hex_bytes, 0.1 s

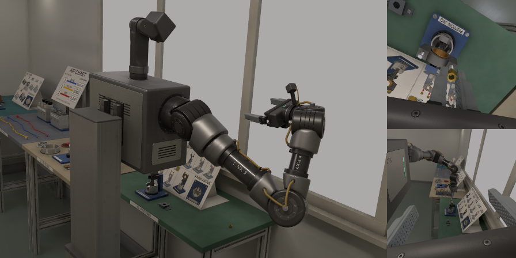R 241 301 1403, -57 7 82, 76 -33 56, 110. L -175 727 2077, 0 100 0, -81 0 58, 13. Base. Camera 920, 2 26 96, 100 -6 0

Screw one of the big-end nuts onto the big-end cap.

800800800800800800000801808821800800800FFF800800800
